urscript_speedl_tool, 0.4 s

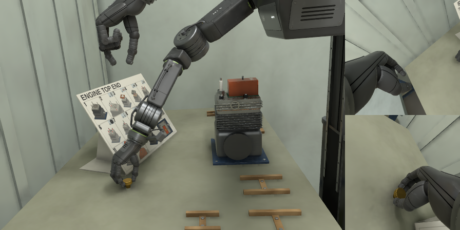R -166 420 809, 0 100 0, -84 0 -54, 22, tips 13 23 104, 18 58 105, 3 58 105, -11 52 102, -23 54 91. L -101 48 576, 0 100 0, 100 0 -9, 9, tips 13 -24 104, 13 -55 105, 5 -37 62, -8 -34 56, -18 -33 50. Base. Camera 1184, -2 27 96, 100 8 0

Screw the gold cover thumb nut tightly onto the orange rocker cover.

speedl(in_tool([0.000, -0.004, -0.042, 0.00, 0.00, -0.02]), a=5) # right
rq_move(233) # right
set_thumb([0.000, 0.000, 0.000]) # right
set_index([0.000, -0.003, 0.000]) # right
set_middle([0.000, 0.000, 0.000]) # right
set_ring([0.000, 0.000, 0.000]) # right
set_little([0.000, -0.004, -0.001]) # right
speedl(in_tool([0.000, 0.000, 0.000, 0.00, 0.00, 0.00]), a=5) # left
rq_move(225) # left
set_thumb([0.000, 0.000, 0.000]) # left
set_index([0.000, 0.000, 0.000]) # left
set_middle([0.000, 0.000, 0.000]) # left
set_ring([0.000, 0.000, 0.000]) # left
set_little([0.000, 0.000, 0.000]) # left
set_base([0.000, 0.000, 0.000])
